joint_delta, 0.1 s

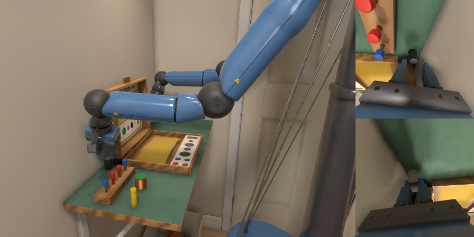R joints -1 34 54 24 -75 -92, 674 -116 57, 20 39 -90, -98 4 -20, 21. L joints 16 27 67 25 -85 -98, 638 273 72, 25 -37 -89, 96 17 20, 41. Torso joints 706. Base. Camera 174 861 430, 31 -90 -31, -94 -33 1

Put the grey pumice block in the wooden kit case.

R498424658476466606479 L500499501500500500500 B500500500
